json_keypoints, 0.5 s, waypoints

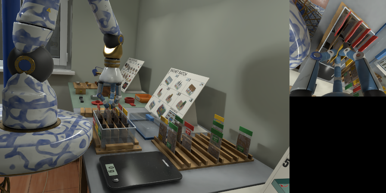R 281 227 139, 0 0 -100, 94 34 0, 5, tips 0 -10 146, 9 5 145, -10 5 146. Base. Camera 316 -609 367, 11 97 -21, 99 -10 9
{"arm": {"points": [280.4, 226.8, 259.0, 268.9, 223.0, 138.9, 292.3, 231.3, 139.0], "thumb": [0.0, -10.0, 145.9], "index": [8.8, 5.1, 144.9], "middle": [-9.7, 5.1, 145.8]}, "base": [0.0, 0.0, 0.000]}

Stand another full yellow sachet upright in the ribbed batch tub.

{"arm": {"points": [280.3, 225.4, 237.5, 270.1, 222.3, 117.4, 291.5, 229.9, 117.5], "thumb": [0.0, -9.1, 145.6], "index": [8.5, 4.5, 144.7], "middle": [-7.9, 4.0, 144.9]}}
